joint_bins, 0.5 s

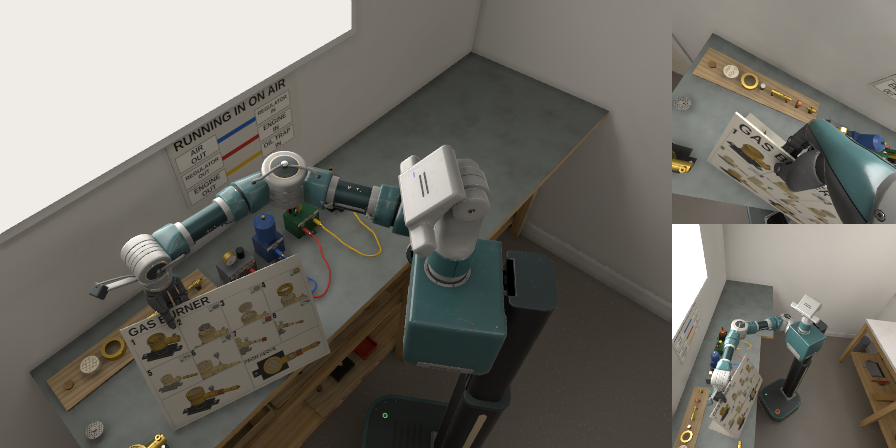R joints 98 8 -95 62 -89 91 -79, 619 61 241, -32 36 -87, 59 -65 -49, 0, tips 16 40 123, 21 52 125, 5 52 124, -13 51 122, -28 50 110. Torso joints 763. Base. Camera 141 536 1227, 13 -63 -77, -98 -17 -3

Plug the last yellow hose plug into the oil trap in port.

129 133 130 150 128 127 124 0 128 128 128 128 128 128 128 128 128 128 128 128 128 128 128 128 128 128 128
